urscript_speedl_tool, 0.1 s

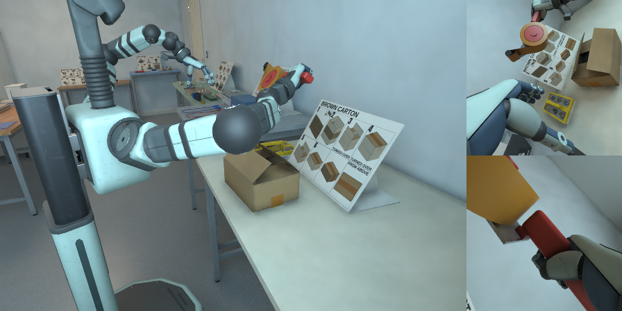R 237 122 900, 83 29 48, 9 -91 40, 0, tips 30 52 85, 16 28 65, 5 27 64, -7 24 61. L -141 153 1145, 9 100 -1, -97 9 21, 81, tips 13 10 103, 18 -90 104, 3 -90 105, -11 -90 102. Base. Camera 1282, -2 38 93, 100 5 0

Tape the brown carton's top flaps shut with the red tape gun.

speedl(in_tool([-0.159, -0.061, -0.105, -0.53, 0.07, -0.85]), a=5) # right
rq_move(255) # right
set_thumb([0.004, 0.003, 0.013]) # right
set_index([0.000, 0.000, 0.000]) # right
set_middle([0.000, 0.000, 0.000]) # right
set_ring([0.000, 0.000, 0.000]) # right
speedl(in_tool([0.102, -0.186, 0.105, -0.10, -0.02, 0.07]), a=5) # left
rq_move(0) # left
set_thumb([0.000, 0.000, 0.000]) # left
set_index([0.000, 0.000, 0.000]) # left
set_middle([0.000, 0.000, 0.000]) # left
set_ring([0.000, 0.000, 0.000]) # left
set_base([0.000, 0.000, 0.00])
